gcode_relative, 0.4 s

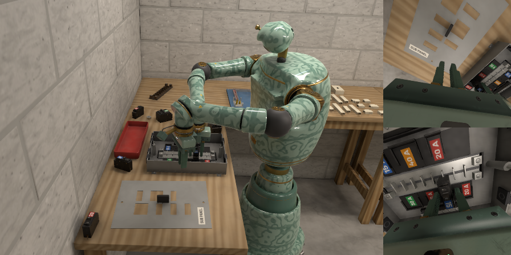R 457 90 906, 0 1 -100, -97 22 0, 36. L 562 307 1013, 0 1 -100, 15 -99 -1, 15. Base. Camera 759 1235 1661, -21 -86 -47, -98 21 4

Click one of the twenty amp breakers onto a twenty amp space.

T1 G91 G1 X0.5 Y0.6 Z11.2
